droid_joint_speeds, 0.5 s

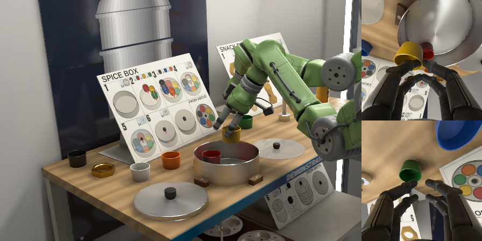R joints 1 29 24 49 130 94 104, 722 -302 81, 38 -37 -85, 69 72 0, 15, tips 18 -16 146, 18 15 146, -18 16 147, -18 -16 147. L joints -30 3 34 84 121 117 92, 579 11 119, 53 9 -85, -28 96 -7, 0, tips 18 6 145, 18 -7 146, -18 -4 145, -18 5 145. Torso joints 739. Base. Camera -107 1050 562, 60 -74 -31, -79 -61 -6

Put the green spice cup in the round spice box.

[0.03, 0.13, -0.20, -0.14, 0.10, -0.27, 0.16, 0.95, 0.000, 0.008, 0.000, 0.000, -0.010, 0.000, 0.000, -0.008, 0.000, 0.000, 0.008, 0.000, 0.02, 0.00, -0.23, -0.04, 0.22, -0.37, 0.28, 1.00, 0.000, 0.000, 0.000, 0.000, 0.000, 0.000, 0.000, 0.000, 0.000, 0.000, 0.000, 0.000, 0.000, 0.000, 0.000, 0.000]
